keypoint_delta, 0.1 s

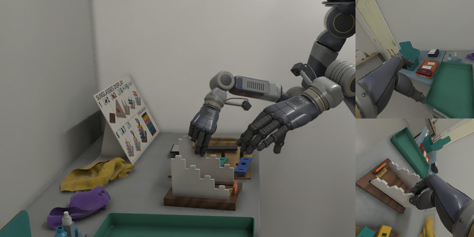R 50 500 1470, -33 94 5, -23 -3 -97, 2, tips 16 37 125, 24 53 126, 6 54 126, -10 43 56, -22 42 51. L 166 338 1010, -48 87 10, 74 34 58, 96, tips 15 12 123, 21 -106 124, 4 -106 125, -13 -107 122, -28 -104 102. Base. Camera 1438, -1 26 97, 100 4 0

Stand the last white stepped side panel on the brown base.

R505505502494497493495497502t503518494i497489496m499492495r500500500l500500500 L500500500 B500500500
